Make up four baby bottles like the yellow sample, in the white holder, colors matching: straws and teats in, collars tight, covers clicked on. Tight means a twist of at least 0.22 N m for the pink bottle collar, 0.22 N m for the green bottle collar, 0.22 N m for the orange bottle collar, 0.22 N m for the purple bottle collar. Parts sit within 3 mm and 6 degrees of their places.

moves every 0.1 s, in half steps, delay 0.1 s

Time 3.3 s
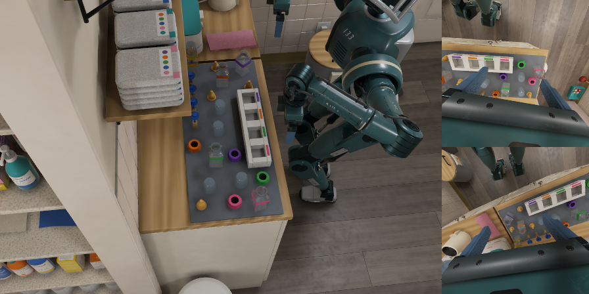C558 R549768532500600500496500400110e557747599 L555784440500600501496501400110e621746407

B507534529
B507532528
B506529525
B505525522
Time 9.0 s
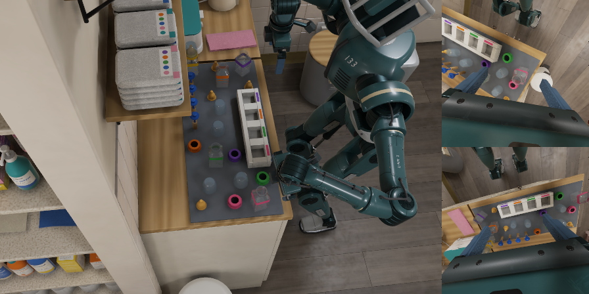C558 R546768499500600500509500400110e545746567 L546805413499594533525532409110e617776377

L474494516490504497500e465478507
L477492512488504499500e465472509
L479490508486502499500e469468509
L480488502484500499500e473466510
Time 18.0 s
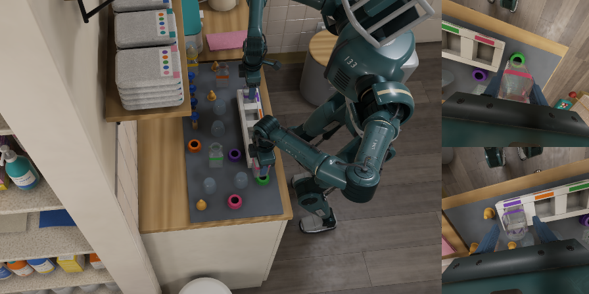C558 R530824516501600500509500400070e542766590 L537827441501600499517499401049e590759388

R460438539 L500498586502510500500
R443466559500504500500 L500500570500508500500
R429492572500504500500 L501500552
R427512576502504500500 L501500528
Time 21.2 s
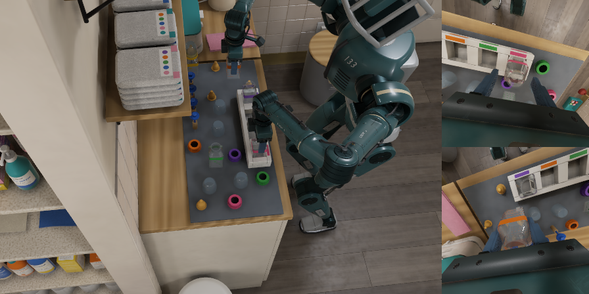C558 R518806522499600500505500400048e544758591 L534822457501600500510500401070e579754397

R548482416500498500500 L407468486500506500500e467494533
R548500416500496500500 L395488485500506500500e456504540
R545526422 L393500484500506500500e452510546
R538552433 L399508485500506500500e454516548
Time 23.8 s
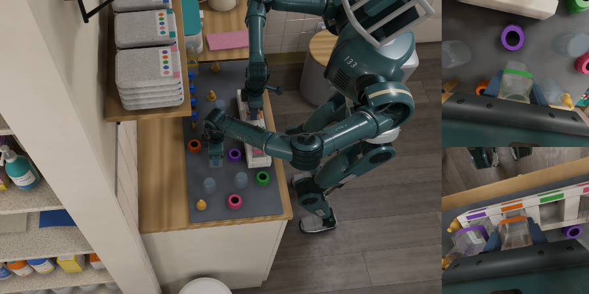C558 R532837496500600500509500400048e538771570 L500842453501600499504499400049e561767413

R500496500
R500494500
R500490500
R500472500
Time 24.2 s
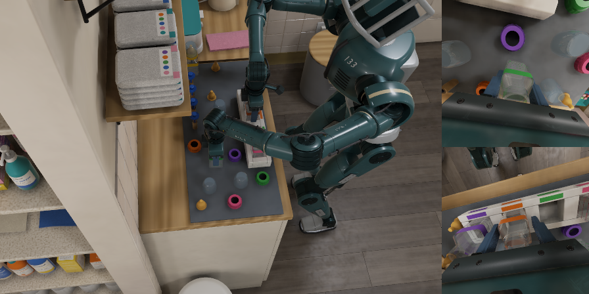C558 R532836496500600500509500400066e538770570 L500842453501600500504499400049e561767413

R500454500
R500438500
R496432502500502500500
R477434508500504500500
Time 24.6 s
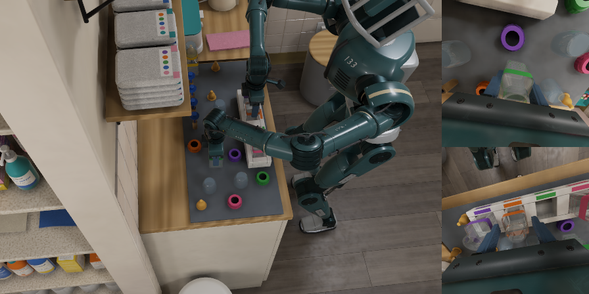C558 R532825497500600500509500400066e539764571 L500842453501600499504499400049e561767413

R454446518500506500500
R431464528500510500500
R417482533500510500468 L500496500
R413496534500510500500 L504472502
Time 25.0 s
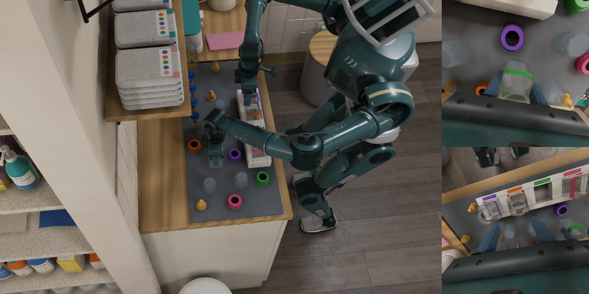C558 R521815501500600499503499400066e540762574 L500842453501600499504499400049e561767413

R412504536500512500500 L509444509500498500500
R410508536500512500500 L524424520
R410510536502512500500 L542420530500498500500e521450490
R413516534502512502500 L553424537
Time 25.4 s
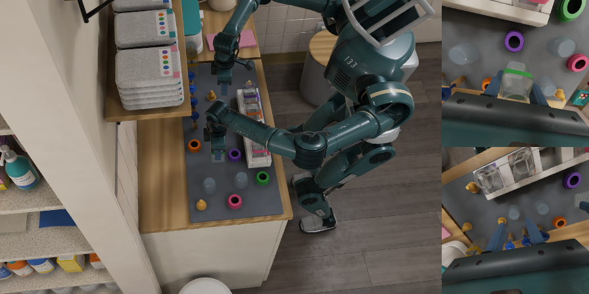C558 R502816509501600499495499400034e539765573 L504830456500600499505499400049e565759411

R417518533500512502500 L560432544500498498500
R419520533500510502500 L568444550500496498500
R423522529500508502500 L574454553
R438524523500506502500 L577474555502498500500e514472499
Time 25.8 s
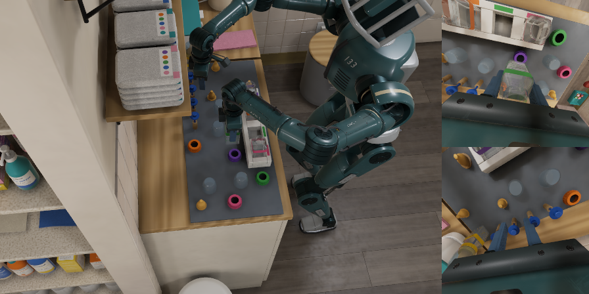C558 R484820516501600500487500401034e539769566 L518816465500600499507499400049e569751409

R457522514500504502500 L575494555502498500500e508478505
R477514508 L564528546500498500500e497494508
L547556534500498498500e487510509
L526562518500498498500
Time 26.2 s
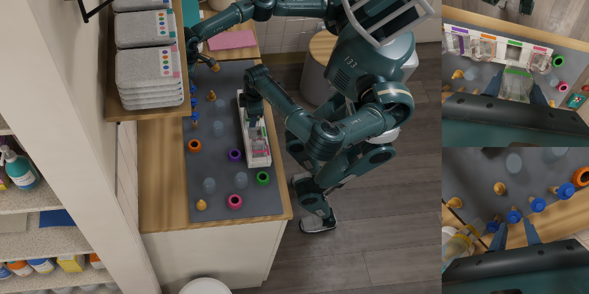C558 R476823520500600499484499401034e539771561 L532818475500600499509499400049e569749411

L511552507
L504530502
hold
L500500500
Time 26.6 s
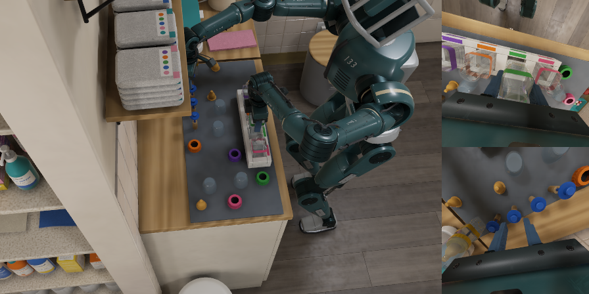C558 R476824519500600500484500401034e539771561 L535827477500600499509499400049e567752411

hold
R500502500 L500502500
R504516500502500498500 L500512500
R508532503502502498500 L500526500500498502500
R506532503 L500536498
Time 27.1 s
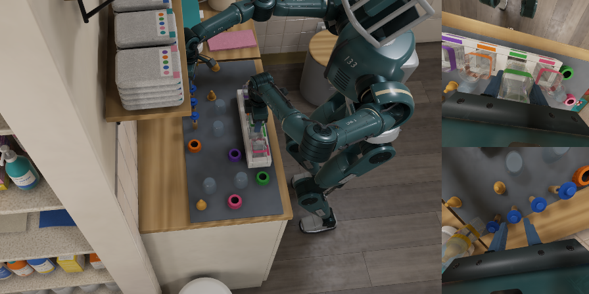C558 R477826519501600500484501401034e539772562 L535829477500600499510499400049e566754411

R502520502500500500475 L500540500
R500510500 L500538500
R500506498 L498532500
L500518500
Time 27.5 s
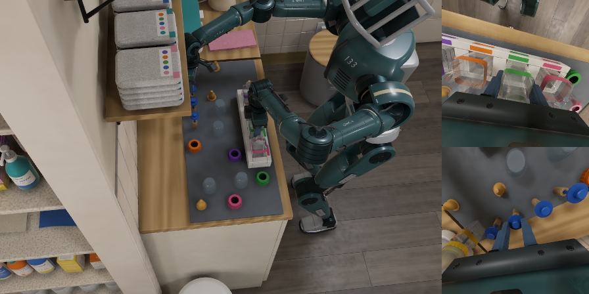C558 R477830520501600501484501401016e538774563 L535837477500600500510500401049e564757412

R500502500
hold
R500502500500500500494
hold
L500500500500500500518
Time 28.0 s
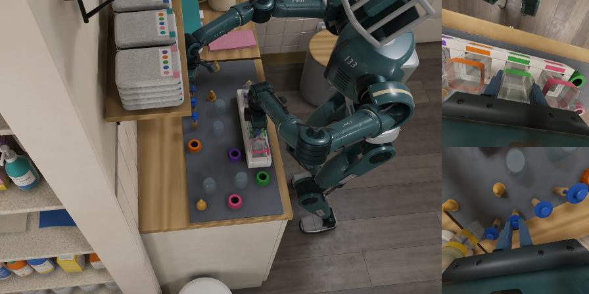C558 R477830520501600501484501401014e538774563 L535838477500600500510500401049e564758412

L500498500
L500496500
L498494500
L498490500
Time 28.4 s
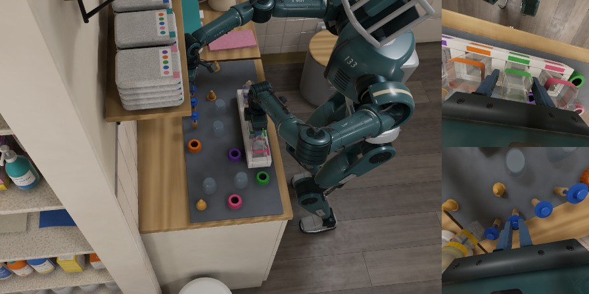C558 R477830520501600501484501401014e538774563 L535837477500600500510500401067e564758412

L500474500e508482497
R500498500 L500454500e512474497
R500480500 L500440500e514472495
R500456500 L498432498e517472493
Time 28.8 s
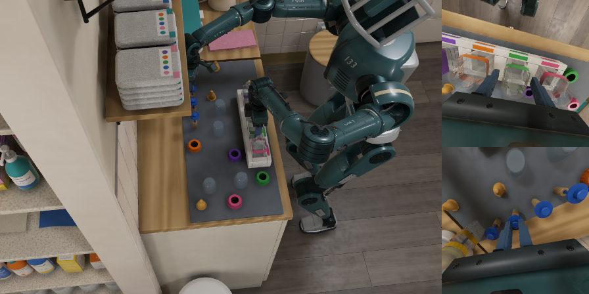C558 R477828520501600501484501401014e538773563 L535829477499600500510500401067e567753411

R500438500 L489430483e521474488
R502432496 L475438464e524482480
R518438478 L459460442502500498500e523498472
R540448455 L448482427502500498464e519510472
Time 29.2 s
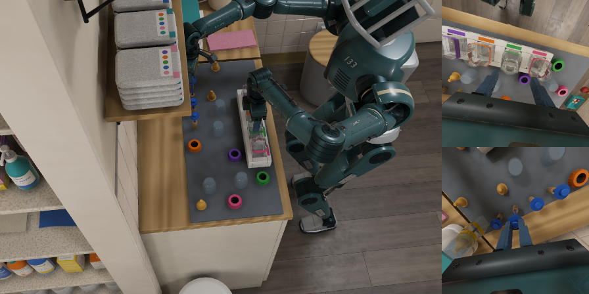C558 R479815518501600500484500401014e539766561 L530816470500600500510500401067e572749407

R556458441 L445502419e514518475
R562464435 L445512419e510520479
R566470432 L445518419
R567474430 L445520419
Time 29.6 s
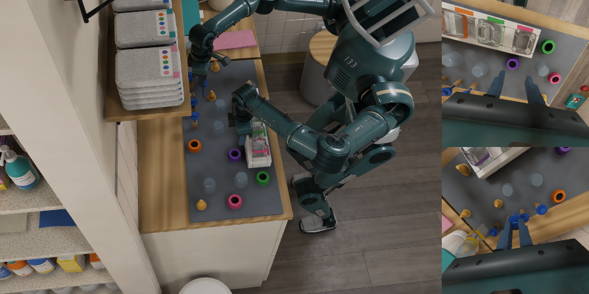C558 R492807504500600501484501401014e540761560 L518818453501600501510501401033e574754402

R567478430 L445524421
R567478430 L445526423
R567480430e513478463 L445530423
R567480430 L445532423498500500500
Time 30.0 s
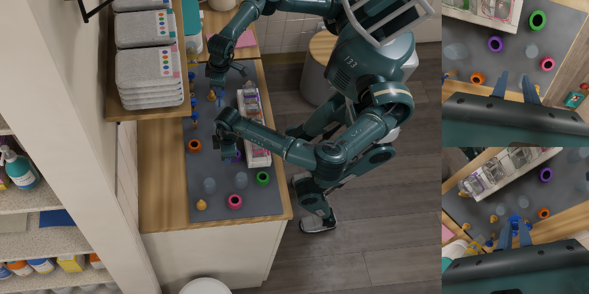C558 R506802489500600501484501401014e542757553 L506823435501600501510501401031e573760401

R567480430 L446534425e478520516
R567482430 L446534427
R569484428 L448534427
R567486430 L454534434
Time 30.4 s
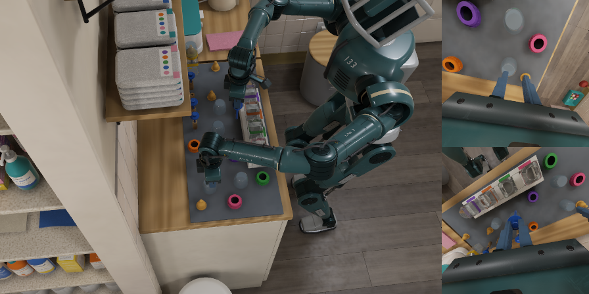C558 R521798473500600501484501401014e547754543 L495831419502600500510500401031e568765405

R564488431 L462532448
R560490437 L473528465
R549496448 L483516482
R538502461
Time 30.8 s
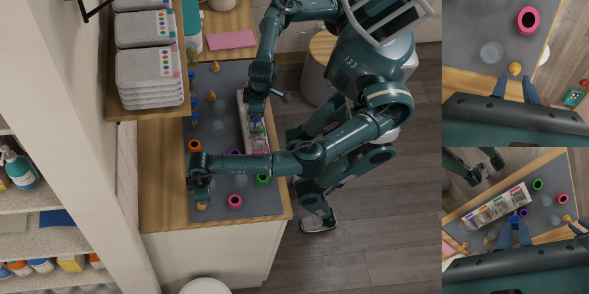C558 R534796460501600501484501401014e552753531 L489837411502600500510500401031e563771410

R520502480
R507500493
L500500500
hold
R500504500 L500504500
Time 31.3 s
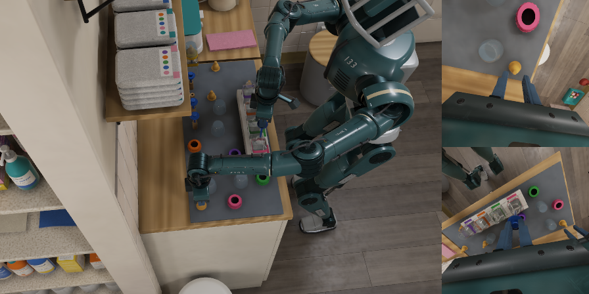C558 R536796457501600500484500401014e554753529 L488837411501600500510500401031e563771410

R500528502 L500520502500502500500
R500554502 L500536502
R500572502 L498534502
R500580500 L498522500500500500477
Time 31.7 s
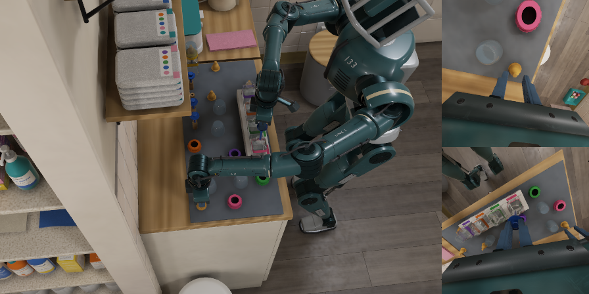C558 R536804457500600500484500401014e551757530 L488842411501600500509500400031e562774410

R500568500 L500512500
R500550500 L500506500
R502530500
R500516500498500500516
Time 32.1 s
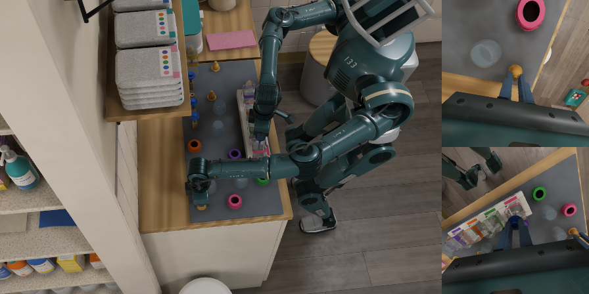C558 R536817457501600500484500401014e549763531 L488844411501600500509500400010e562775410

hold
L500502502500500500497
L500502500500500500497
L500500500500500500497
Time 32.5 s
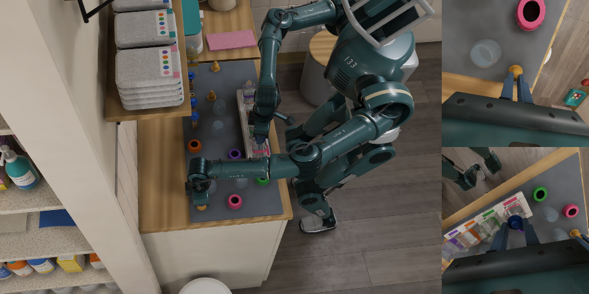C558 R536819457501600500484500401030e549763531 L488844411501600500509500400010e562775410

R500500500 L500500500500500500497
L500500500500500500497
L500500500500500500497
L500500500500500500497
R500498500 L500500500500500500497
R500482500 L500500500500500500497
R498466504500502500500 L502496500500500500497
R484472523502506500500 L504470502500500500497
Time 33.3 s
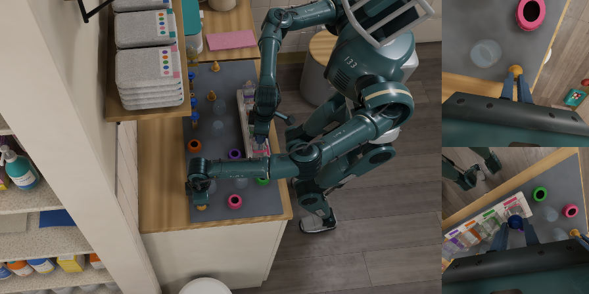C558 R536816457501600499484500401030e549762532 L488844411501600500509500400010e562775410

R464486547502510500504 L509440509500500500497e513456489
R448496566500514500500 L526422526500500500497e529446472
R441502575500518500500 L542422542500500500497e542448462
R441506577500522500500 L555430553500500500497e546450462
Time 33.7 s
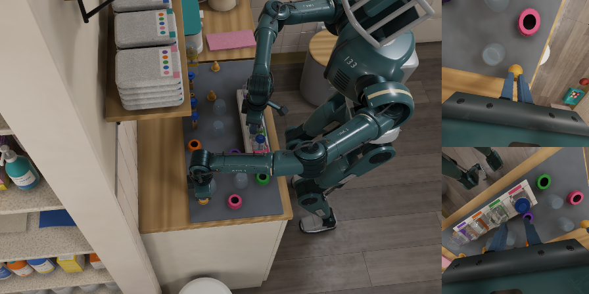C558 R528813468501600500475500403034e544760543 L492831415501600500509500400010e568765405

R439506579500524500500 L563438558500500498497
R439506581500524500500 L569446564
R439508581500524500500 L570454569
R439510579502526500500 L572458571502500500497
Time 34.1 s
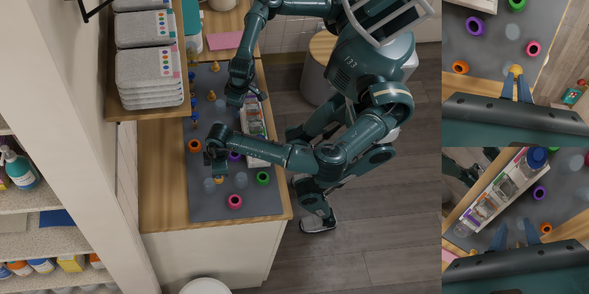C558 R515815486500600500459500409034e541761557 L506818428501600499509499400010e576757398

R439510579502528500500 L574462571e529472487
R437510579500528500500 L576466571500500498500e523470494
R437510579500526500500 L574470571
R439510579500526500500 L572476571
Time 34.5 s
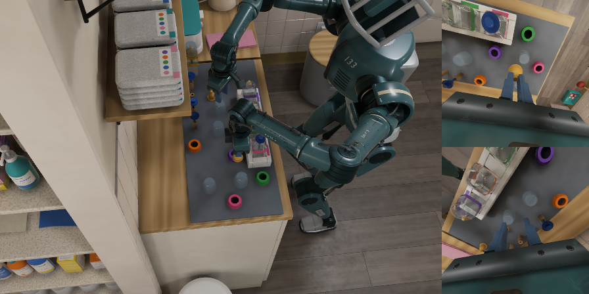C558 R500817505501600500439500421034e540763568 L524809445500600499509499400010e582752396

R439512579502526500500 L570480569
R439514579502524500500 L559490557
R439514577500522500500 L542498542
R439514575500520502500 L522502522
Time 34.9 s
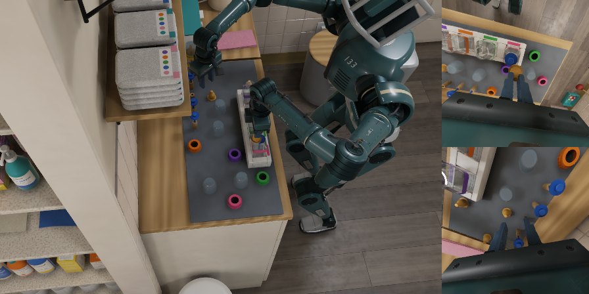C558 R488820520501600500427501432034e539766574 L535807456500600499509499400010e583749397

R444514569500518502500 L507500509500500500497
R457516556500512500500 L502500502500500500497
R468516539502508500500 L500500500502500498497
R482510520 L500500500502500498497
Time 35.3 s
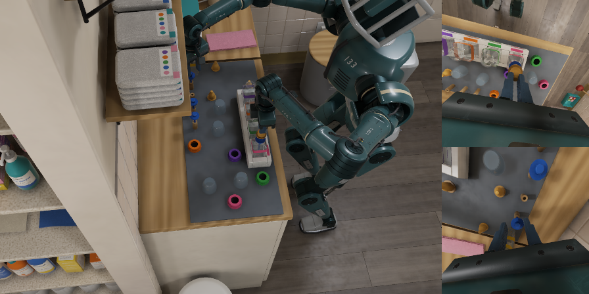C558 R477823534501600500420501440034e539769575 L537807458501600499509499400010e582749397

L500500498500500500497
R500500502 L500500500500500500497
L500500500500500500497
R500500500 L500500500500500500497
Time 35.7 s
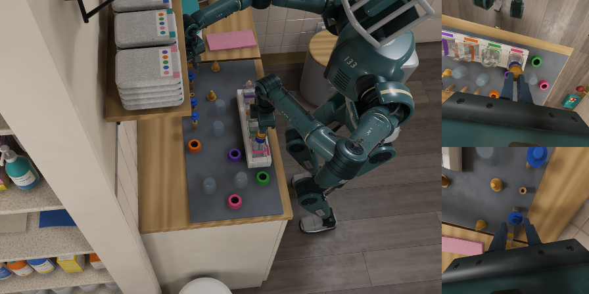C558 R476824535501600501419501441034e539769575 L537807458501600500509500400010e582749397

L500500500500500500497
R500508498 L498506500500500500497e500494504
R500524498498502500500 L498518502500500502497
R500532498 L498526502500500502497
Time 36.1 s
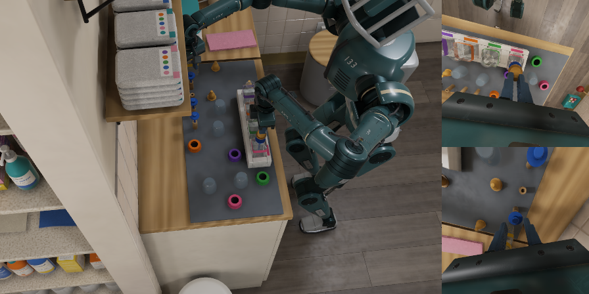C558 R476826535501600500419501442034e539770575 L537808458500600500509500400010e582748397

R500524498 L498524500500500500497
R500514498500500502475 L500518500500500500497
R500510500 L500512500500500500497
L500506500500500500519
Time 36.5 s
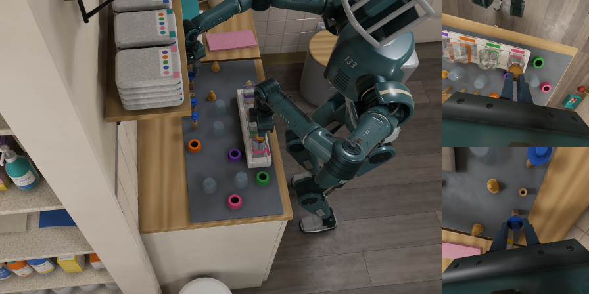C558 R476830535500600500419500442022e539772576 L537813458500600500509499400010e582750397

hold
hold
hold
R500500500500500500494
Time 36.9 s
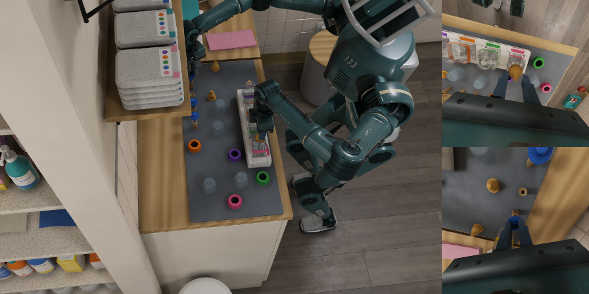C558 R476830535500600500419500442015e539772576 L537813458500600500509500400029e582750397

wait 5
R500478500 L500480500500500500505
R500454500 L498460500
R500436500 L482460500
R504432498e505460494 L464472501
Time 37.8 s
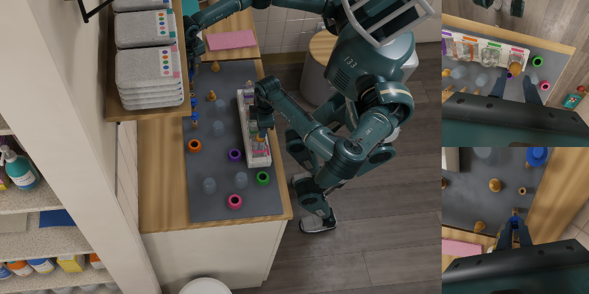C558 R476822535500600500419500442015e539768576 L535807458500600500509500400034e582748398

R529434489 L450486502
R556438479 L446494501
R579444473 L452500502500498500500e476494524
R591454468 L462502501
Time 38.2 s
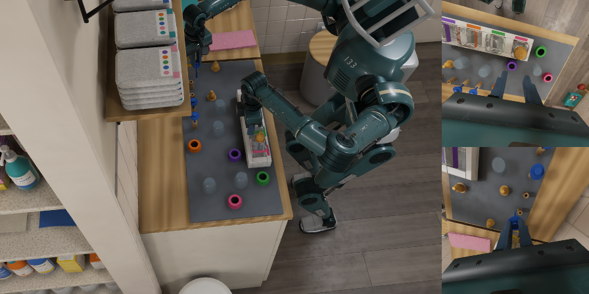C558 R486808531499600500419499442015e542759582 L525805458501600500510500400034e576748403

R597462467 L480500500
R600466465 L494500499
R600468465
R600472465
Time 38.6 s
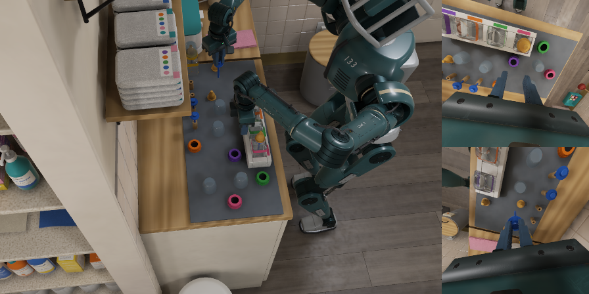C558 R507800523499600500419499442015e545753588 L522805458501600500510500401034e575747404

R598476465
R591480466
R577490471e509478495
R558498479
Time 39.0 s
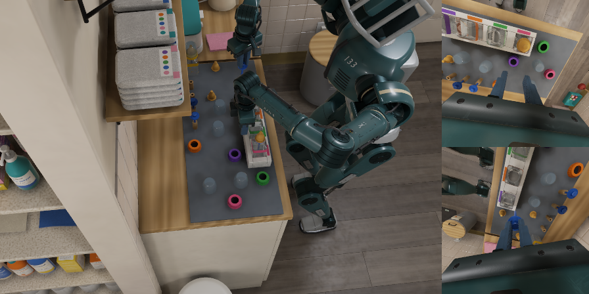C558 R526796516499600500419499442015e547748588 L522805458501600500510500401034e575748404

R531502489
hold
hold
R500500500
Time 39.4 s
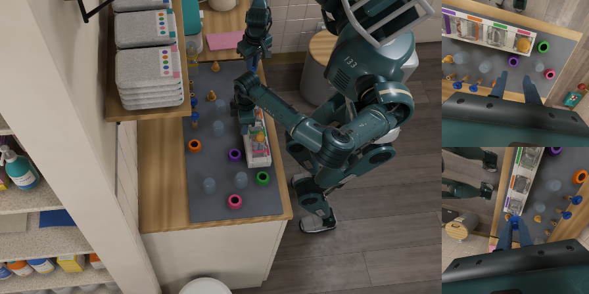C558 R530797515500600499419499442015e547747588 L522805458501600500510500401034e575748404

R500504500
R500526500
R500552502500500498500
R500572502
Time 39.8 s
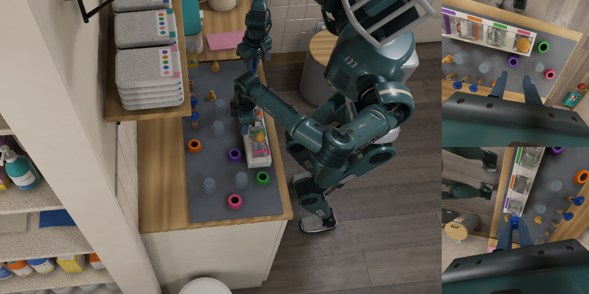C558 R530802515500600500419500442015e546750588 L522805458501600500510500401034e575748404

R500580500
R502570500
R502550500
R500530502
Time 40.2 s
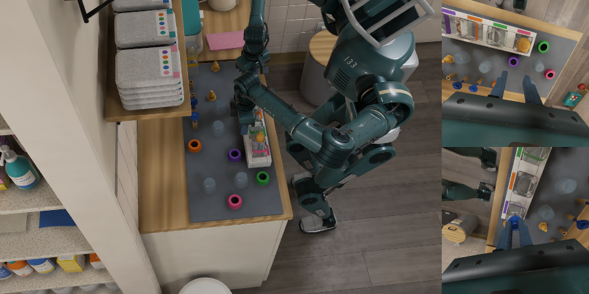C558 R531817515501600500419500442015e544757589 L522805458501600500510500401034e575748404

R500516500500500500515
hold
hold
hold
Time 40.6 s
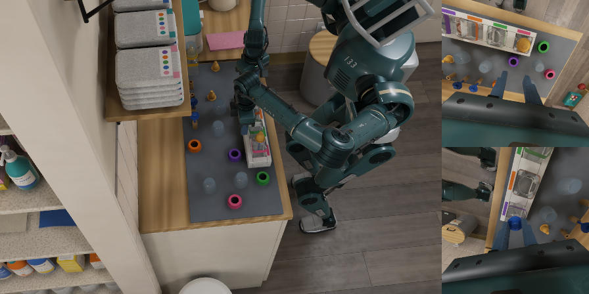C558 R531819515501600500419500442030e544758589 L522805458501600500510500401034e575748404

hold
hold
R500482500
R495466506500496500500 L496502504
R482474526500486500500 L482508520500500502500
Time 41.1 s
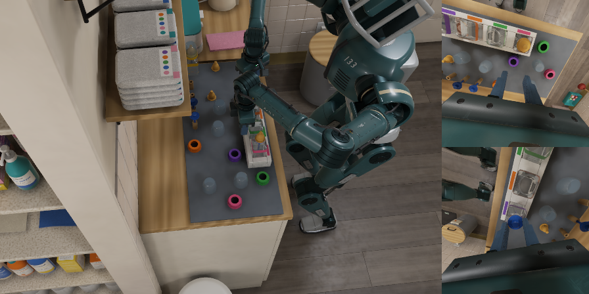C558 R530815516500600500419500441030e544756589 L522805458501600500510500401034e575748405

R465496551500474500500 L464514541498500504500
R449516572500460500500e515518556 L446520559497500506500
R442526583500450500500e517522556 L436524569499500506500
R440530585500442500500 L433524570499500508500
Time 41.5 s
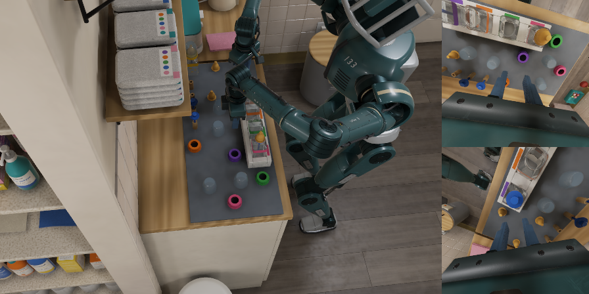C558 R521817530500600500438500421030e547760600 L511809470498600499510499401034e565749416

R442532583500438500500 L433524570499500510500
R442536583500436500500 L433526572499500510500e459516579
R442540583500438500500 L433526572501500510500e462518583
R445544579500442500500 L433528572501500510500e466524585
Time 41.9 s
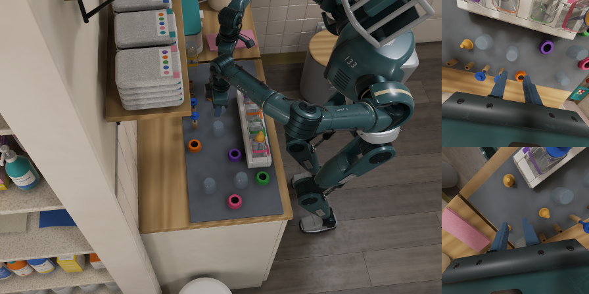C558 R507826550501600500485500401030e551767609 L496816487491600499510500401034e556752433

R452546570500450502500 L433528570499500510500
R463546553500462502500 L436528567499500510500
R475540536502476500500 L442528563499500508500
R486524517502488502500 L453528550499502506500
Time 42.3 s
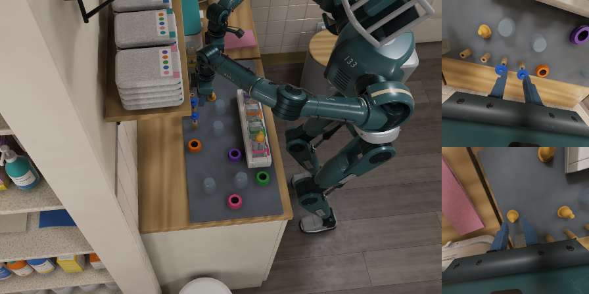C558 R500834560501600500509500400030e552772612 L484821500486599498510499401034e550761453

L467524535499502506500
L482514518
R500498498500500500500
L498500500
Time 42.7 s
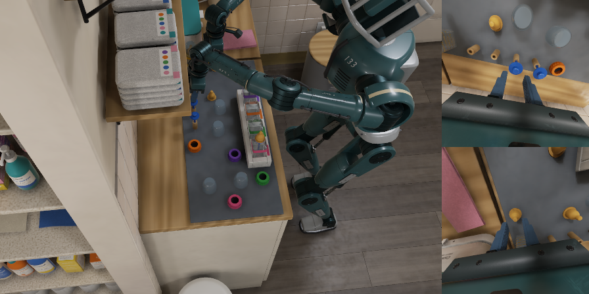C558 R499835561500600500510500401030e552772613 L480825505484599498510499400034e550765462

hold
R502502500 L498502500
R502518500 L500516500
R500534500 L500530500502498500500
R500534500 L500530500
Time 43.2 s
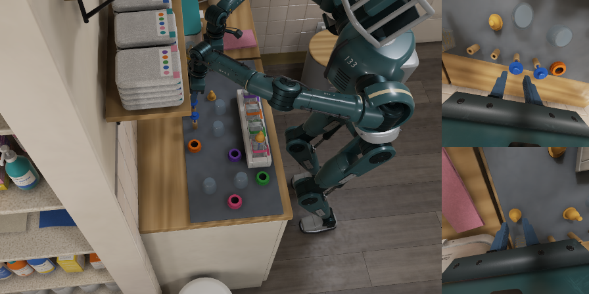C558 R500838561500600500510500401030e552774612 L480827505483599498510500400034e550767461

R500524500500500500477 L500522500500500500475
R500512500 L500512500
R500506500 L500506500
hold
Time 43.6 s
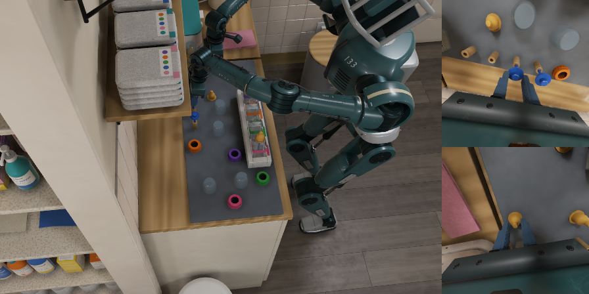C558 R499842561500600500510500401014e552775612 L480831505483599498510500401019e549769461

R500502500
hold
R500502500500500500497
R500502500500500500497 L500502500500500500494
R500502500500500500497
R500502500498500500497
R500502500498500500497
